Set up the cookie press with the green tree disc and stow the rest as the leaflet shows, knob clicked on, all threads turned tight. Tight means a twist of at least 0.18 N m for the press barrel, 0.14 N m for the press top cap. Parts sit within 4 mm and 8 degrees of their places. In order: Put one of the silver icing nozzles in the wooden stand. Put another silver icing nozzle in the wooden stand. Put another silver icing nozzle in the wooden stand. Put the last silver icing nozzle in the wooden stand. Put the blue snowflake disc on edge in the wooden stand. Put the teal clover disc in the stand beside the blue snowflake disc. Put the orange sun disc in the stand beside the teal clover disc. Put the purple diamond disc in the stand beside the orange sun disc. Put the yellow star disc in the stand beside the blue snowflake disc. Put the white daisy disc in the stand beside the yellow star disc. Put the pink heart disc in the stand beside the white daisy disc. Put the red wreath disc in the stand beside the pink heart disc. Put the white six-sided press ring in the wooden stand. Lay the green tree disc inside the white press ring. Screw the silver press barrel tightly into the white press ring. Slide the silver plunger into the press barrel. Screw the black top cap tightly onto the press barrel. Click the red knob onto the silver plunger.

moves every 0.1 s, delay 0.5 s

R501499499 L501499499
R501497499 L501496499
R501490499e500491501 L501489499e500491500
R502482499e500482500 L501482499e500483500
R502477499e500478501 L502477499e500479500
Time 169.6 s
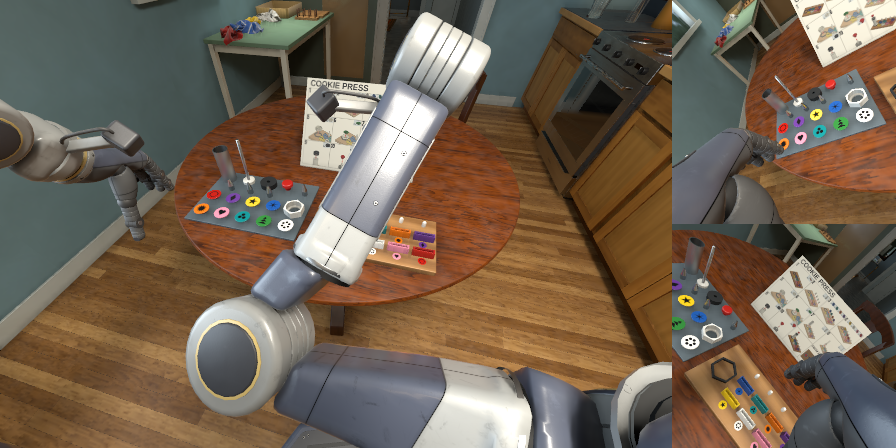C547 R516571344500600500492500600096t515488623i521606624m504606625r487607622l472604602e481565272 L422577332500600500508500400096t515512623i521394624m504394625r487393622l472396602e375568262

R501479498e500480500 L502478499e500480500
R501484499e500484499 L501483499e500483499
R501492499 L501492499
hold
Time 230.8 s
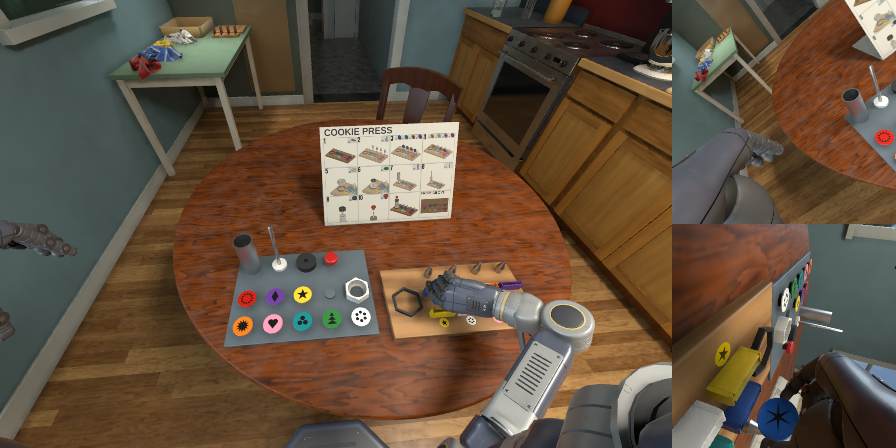C547 R563640333491553584401500489026t516518625i515575625m507544564r490542557l478541552e544635246 L401577295500600500508500400096t515512623i521394624m504394625r487393622l472396602e375580222

R501506500e531500471
R501511498e526499473
R499510499e516498483
R500509499500500500500e511498488
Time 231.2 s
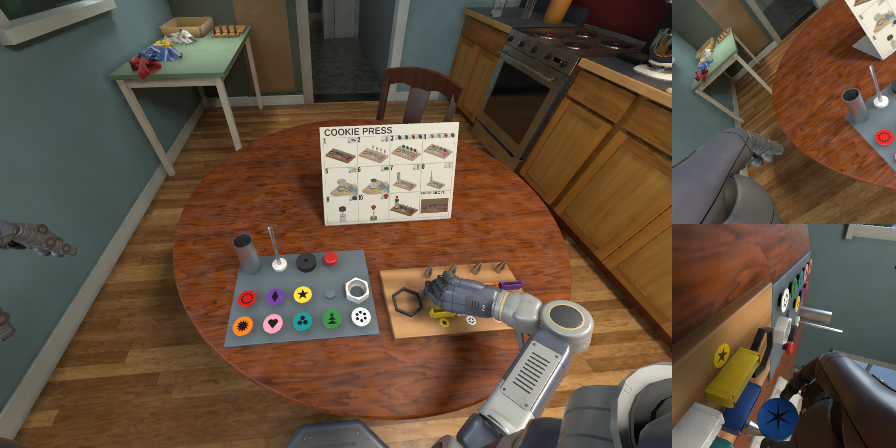C547 R562640333491553585401500489026t516518625i515575625m507544564r490542557l478541552e543635246 L401577295500600500508500400096t515512623i521394624m504394625r487393622l472396602e375580222

R501508499e511497490
R501507499e508498493
R501504499e503499496
R501502499
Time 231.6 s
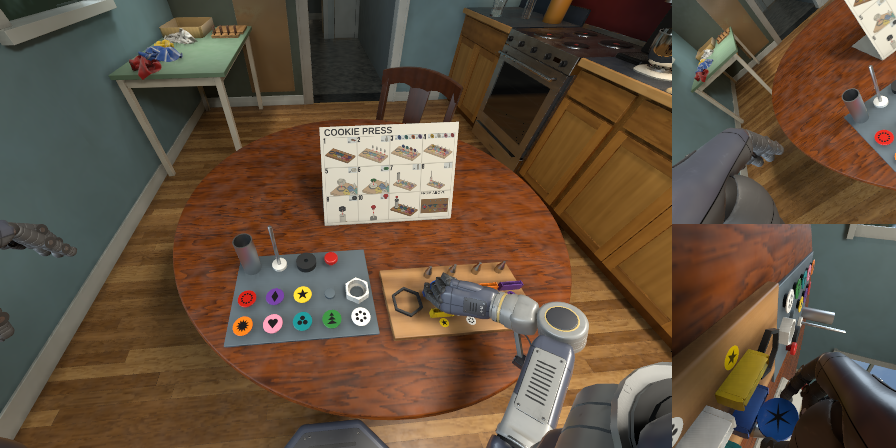C547 R562644334491553584401500489026t516518625i515575625m507544564r490542557l478541552e552634236 L401577295500600500508500400096t515512623i521394624m504394625r487393622l472396602e375580222

hold
Rt502507499i500494500
hold
Rt502506499i500495499
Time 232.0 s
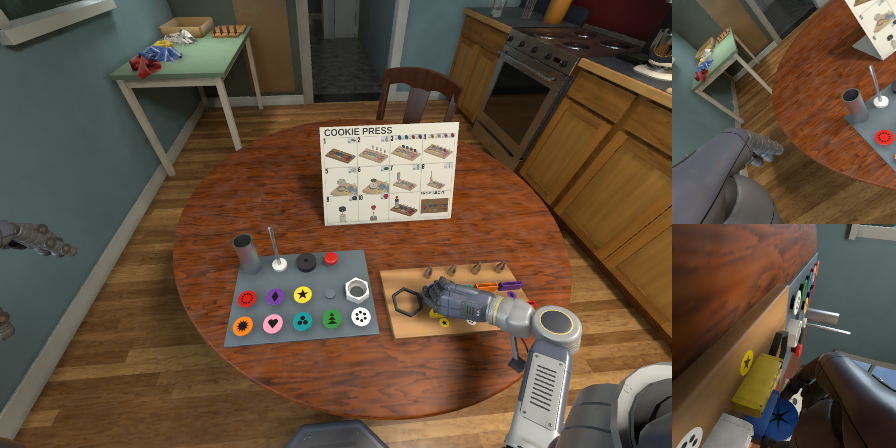C547 R562647334491553584401500489026t515518625i515575625m507544564r490542557l478541552e556634233 L401577296500600500508500400096t515512623i521394624m504394625r487393622l472396602e375580222

Rt501502500i501498499
Rt500499500i501500499
Rt500497500i500502500
Rt500496500i500503500
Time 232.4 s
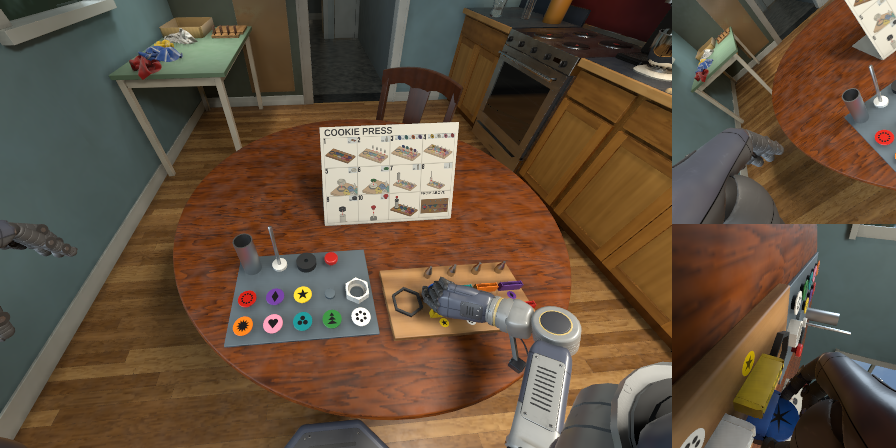C547 R562647334491553584401500489026t515519624i515575626m507544564r490542557l478541552e556634233 L401577296500600500508500400096t515512623i521394624m504394625r487393622l472396602e375580222

Rt501495500i500504500
Rt501494500i500504500m500499504r500498503l500498502
Rt501496500m500500506r501498504l501498503
Rm500499507r501497504l501499505
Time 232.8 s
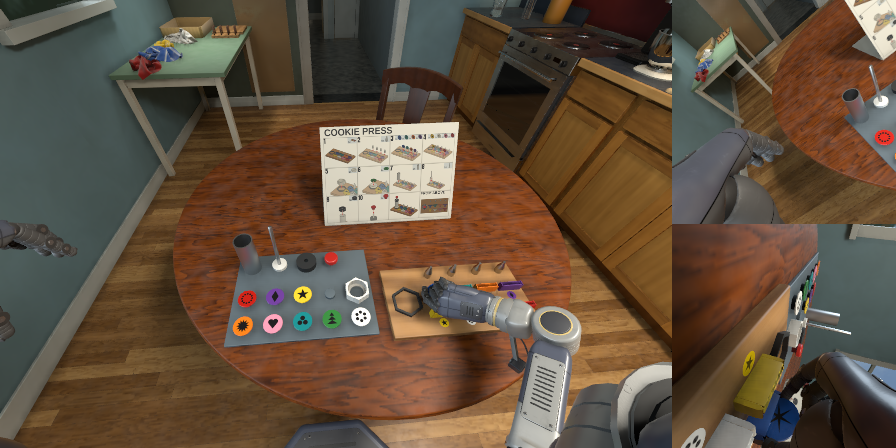C547 R562647334491553584401500489028t514517624i515577625m507544564r490542557l478541552e556634233 L401577296500600500508500400096t515512623i521394624m504394625r487393622l472396602e375580222

Rm500500506r500500505
Rt501497500l500500503
R501500499r500501503e491502507
Rr500500502l500500502e484503512
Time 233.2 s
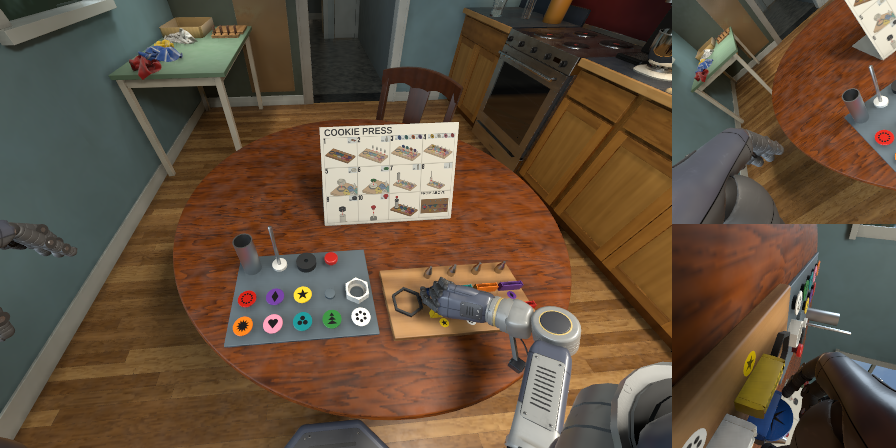C547 R562647334491553584401500489034t515513624i515581625m507543568r490541560l478539554e556634233 L401577295500600500508500400096t515512623i521394624m504394625r487393622l472396602e375580222

Re485502511
hold
Rt501497500e492500507
hold
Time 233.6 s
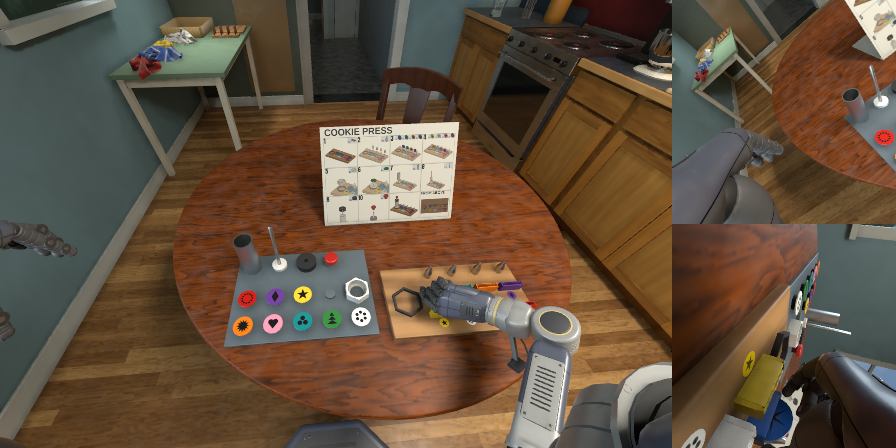C547 R562647333491553584401500489035t514513624i515581625m507543574r490540565l479539558e554634234 L401577296500600500508500400096t515512623i521394624m504394625r487393622l472396602e375580222

Rt502497500
Re496501505
hold
hold
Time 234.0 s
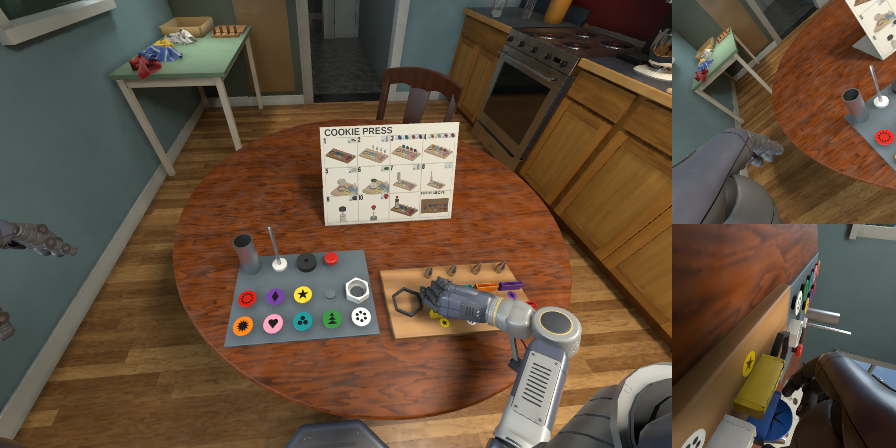C547 R562647333491553584401500489035t514512624i515581625m507543574r490540566l479539560e550635237 L401577296500600500508500400096t515512623i521394624m504394625r487393622l472396602e375580222

hold
Re496500504
Rt503497501
hold
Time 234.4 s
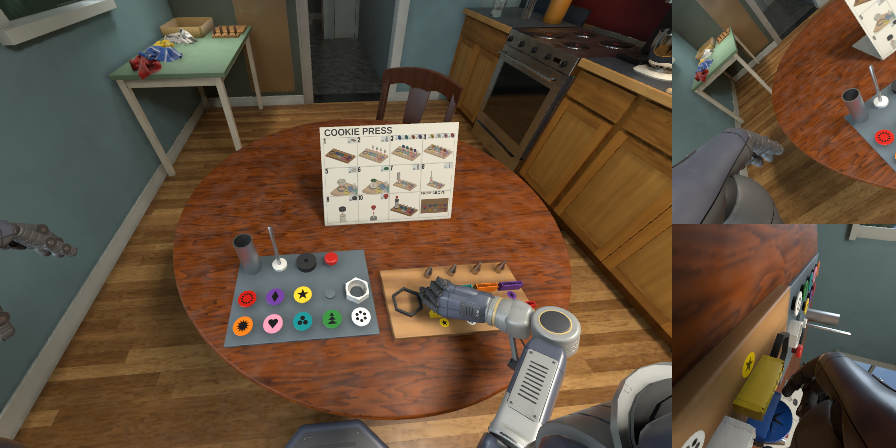C547 R562647333491553584401500489035t514512624i515581625m507543574r490540566l479539560e548635239 L401577295500600500508500400096t515512623i521394624m504394625r487393622l472396602e375580222

hold
hold
hold
hold
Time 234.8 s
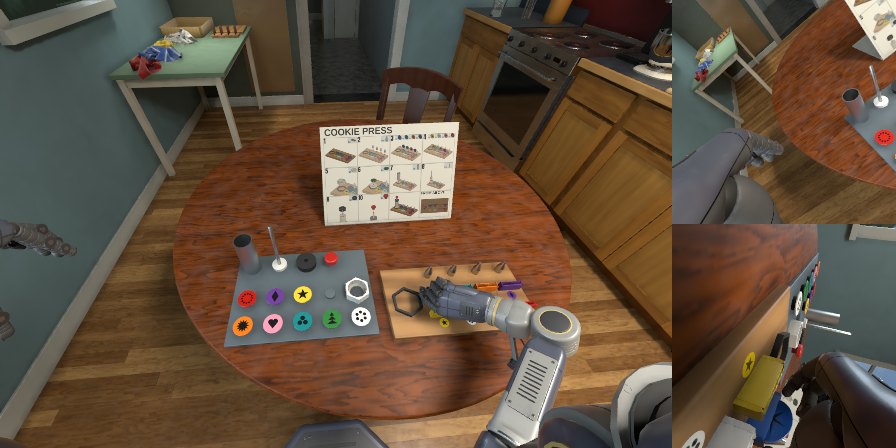C547 R562647334491553584401500489036t514512624i515581625m507543574r490540566l479539560e547635240 L401577296500600500508500400096t515512623i521394624m504394625r487393622l472396602e375580222

Rt503497500e497500504
hold
hold
R502499499
R501491499
